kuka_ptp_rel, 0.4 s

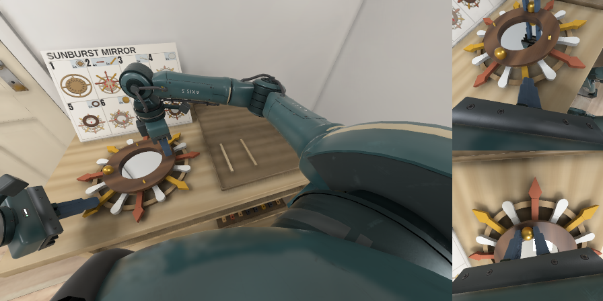R joints 82 28 -75 94 -96 102 163, 476 -103 849, 0 -1 -100, -99 16 0, 24. L joints 109 61 -123 126 -90 26 152, 422 113 836, 31 -65 -70, -94 -13 -30, 0. Torso joints 258. Base. Head -37 46. Camera 93 -49 1187, 56 -42 -72, -61 -80 0

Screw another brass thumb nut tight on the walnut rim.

R: PTP_REL {A1 0.11, A2 0.12, A3 -0.14, A4 0.02, A5 0.27, A6 0.00, A7 -5.57}
R: GRIP(33.8)
L: GRIP(0.4)
